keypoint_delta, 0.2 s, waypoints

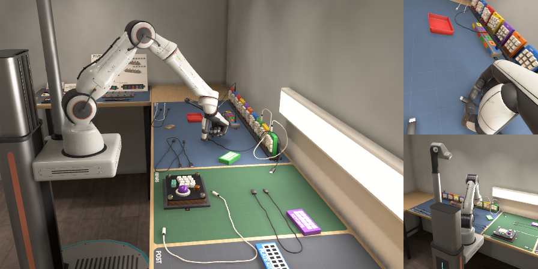R 32 662 1692, -20 98 5, 53 6 85, 0, tips 24 52 154, 26 80 156, 9 61 97, -14 57 87, -30 57 78. Base. Camera 659, 0 35 94, 100 -1 0

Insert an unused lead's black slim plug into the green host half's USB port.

R500498499499501500499501500t501506497i501494498m500500497r500501497l500500499 B500500500
